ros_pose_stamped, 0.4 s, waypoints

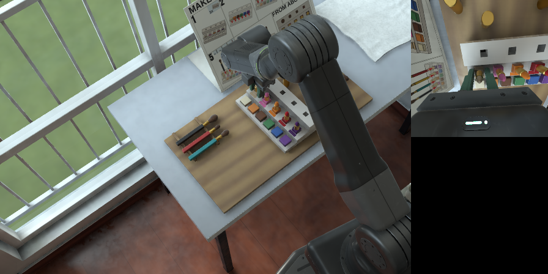R 651 7 54, 0 0 -100, -98 -21 0, 25. Base. Camera -56 379 1251, 46 -12 -88, -42 -90 -10
pose: {position: {x: 0.6507, y: 0.0074, z: 0.0543}, orientation: {x: 0.779, y: -0.627, z: -0.001, w: 0.001}}
gripper: {position: 0.0249}
base: {forward: 0.0000, left: 0.0000, turn_left: 0.000}

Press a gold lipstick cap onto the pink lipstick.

pose: {position: {x: 0.6511, y: 0.0066, z: 0.0592}, orientation: {x: 0.780, y: -0.626, z: -0.001, w: 0.000}}
base: {forward: -0.0002, left: 0.0001, turn_left: 0.000}
